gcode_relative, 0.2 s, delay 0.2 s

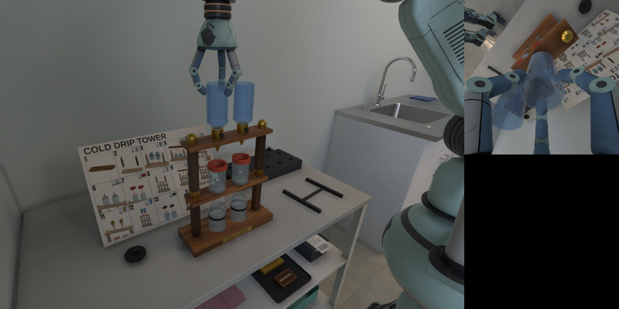R 427 379 453, 0 0 -100, 96 27 0, 49, tips 0 -32 146, 29 17 146, -29 17 146. Base. Camera -106 705 568, 74 -52 -42, -57 -82 3

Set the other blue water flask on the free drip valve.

G91 G1 X-0.1 Y-0.4 Z1.7 A0.0 B0.0 C0.0 S34.6
M100 (thumb) 0.0 -2.3 1.6
M100 (index) 2.0 2.3 1.4
M100 (middle) -2.3 1.9 1.0
